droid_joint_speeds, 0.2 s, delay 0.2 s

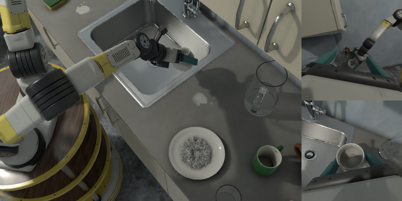R joints -8 43 40 99 95 -31 27, 662 240 1026, 57 35 -74, 81 -38 44, 89. L joints 110 24 59 100 57 89 38, 452 424 1257, 66 -75 -7, -71 -58 -40, 110. Camera 710 -493 2046, -13 47 -87, 99 12 -9

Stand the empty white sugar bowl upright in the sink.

[-0.36, 0.31, -0.06, -0.31, -0.02, 0.03, 0.98, 0.29, 0.00, 0.00, 0.00, 0.00, 0.00, 0.00, 0.00, 0.00]
